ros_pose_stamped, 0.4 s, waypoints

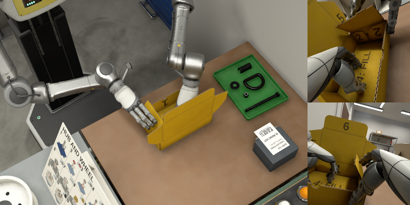R 608 118 88, 55 33 -76, 83 -24 50, 104, tips 9 -12 133, 24 113 134, 7 112 136, -11 113 132. L 650 247 19, 1 0 -100, -62 78 0, 50, tips 13 -17 134, 25 -83 135, 6 -85 135, -11 -84 131. Base. Camera 1428 -325 1646, -46 27 -85, 57 82 -5
right_pose: {position: {x: 0.6077, y: 0.1180, z: 0.0882}, orientation: {x: 0.709, y: 0.615, z: 0.339, w: 0.059}}
right_gripper: {position: 0.1037}
right_thumb: {thumb_x: 0.0085, thumb_y: -0.0116, thumb_z: 0.1325}
right_index: {index_x: 0.0235, index_y: 0.1126, index_z: 0.1344}
right_middle: {middle_x: 0.0066, middle_y: 0.1124, middle_z: 0.1355}
right_ring: {ring_x: -0.0111, ring_y: 0.1132, ring_z: 0.1317}
left_pose: {position: {x: 0.6505, y: 0.2472, z: 0.0185}, orientation: {x: -0.328, y: 0.945, z: -0.001, w: 0.004}}
left_gripper: {position: 0.0504}
left_thumb: {thumb_x: 0.0131, thumb_y: -0.0172, thumb_z: 0.1339}
left_index: {index_x: 0.0245, index_y: -0.0830, index_z: 0.1353}
left_middle: {middle_x: 0.0064, middle_y: -0.0846, middle_z: 0.1353}
left_ring: {ring_x: -0.0111, ring_y: -0.0841, ring_z: 0.1311}
base: {forward: 0.0000, left: 0.0000, turn_left: 0.000}

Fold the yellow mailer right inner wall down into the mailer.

right_pose: {position: {x: 0.6166, y: 0.1352, z: 0.0774}, orientation: {x: 0.695, y: 0.689, z: 0.205, w: 0.034}}
right_thumb: {thumb_x: 0.0084, thumb_y: -0.0096, thumb_z: 0.1337}
right_index: {index_x: 0.0260, index_y: 0.1085, index_z: 0.1352}
right_middle: {middle_x: 0.0065, middle_y: 0.1120, middle_z: 0.1355}
right_ring: {ring_x: -0.0111, ring_y: 0.1133, ring_z: 0.1317}
left_pose: {position: {x: 0.6491, y: 0.2485, z: 0.0092}, orientation: {x: -0.328, y: 0.945, z: 0.002, w: 0.002}}
left_gripper: {position: 0.0492}
left_thumb: {thumb_x: 0.0131, thumb_y: -0.0205, thumb_z: 0.1337}
left_index: {index_x: 0.0256, index_y: -0.0870, index_z: 0.1353}
left_middle: {middle_x: 0.0064, middle_y: -0.0846, middle_z: 0.1363}
left_ring: {ring_x: -0.0111, ring_y: -0.0842, ring_z: 0.1312}
